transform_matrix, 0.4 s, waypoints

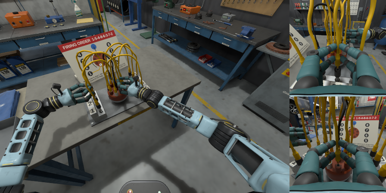R 592 133 183, 57 82 -3, 82 -57 -1, 4, tips 18 -12 130, 19 9 130, -19 13 131, -19 -13 131. L 535 282 185, 60 -80 -5, -80 -60 1, 3, tips 19 10 129, 19 -9 129, -19 -12 130, -19 13 130. Base. Head 0 49. Camera 132 2 591, 66 0 -75, 0 -100 0
right matrix: 0.025 0.820 0.572 0.592 0.013 -0.572 0.820 0.133 1.000 -0.013 -0.025 0.183; gripper: 0.004; thumb: 0.018 -0.012 0.130; index: 0.019 0.009 0.130; middle: -0.019 0.013 0.131; ring: -0.019 -0.013 0.131
left matrix: 0.038 -0.797 0.603 0.535 -0.033 -0.604 -0.796 0.282 0.999 0.010 -0.049 0.185; gripper: 0.003; thumb: 0.019 0.010 0.129; index: 0.019 -0.009 0.129; middle: -0.019 -0.012 0.130; ring: -0.019 0.013 0.130
base: 0.000 0.000 0.000
head: -0.002 0.851

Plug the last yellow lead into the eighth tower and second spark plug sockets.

right matrix: 0.028 0.820 0.572 0.592 0.010 -0.572 0.820 0.130 1.000 -0.017 -0.024 0.168; gripper: 0.000; thumb: 0.018 0.004 0.122; index: 0.019 -0.014 0.117; middle: -0.019 -0.012 0.118; ring: -0.019 0.014 0.117
left matrix: 0.034 -0.797 0.603 0.535 -0.020 -0.604 -0.797 0.281 0.999 0.015 -0.036 0.173; gripper: 0.000; thumb: 0.019 -0.009 0.118; index: 0.019 0.020 0.110; middle: -0.019 0.022 0.108; ring: -0.019 -0.022 0.109
